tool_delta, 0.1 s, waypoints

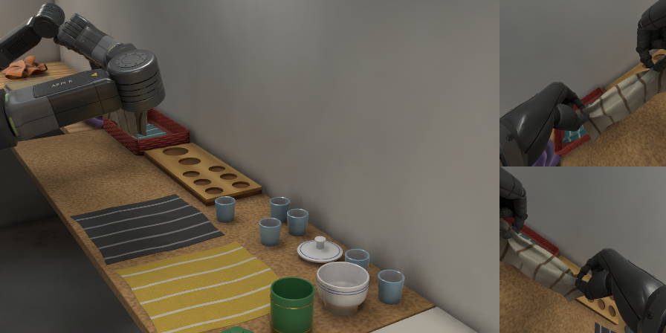R -290 400 1556, 10 98 19, 81 -19 56, 0, tips 18 41 123, 19 55 124, 7 45 62, -10 43 56, -22 42 51. L -379 402 1709, 22 98 -1, -89 19 -41, 0, tips 16 -43 123, 16 -57 124, 7 -45 63, -10 -43 56, -22 -42 51. Base. Camera 602, 0 35 94, 100 0 0

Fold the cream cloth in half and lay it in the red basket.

R522520506495500500501t500516493i500485493m500500500r499500501l500500500 L474483499505500501500t502475488i504523489m500500500r500500500l500500500 B499500500
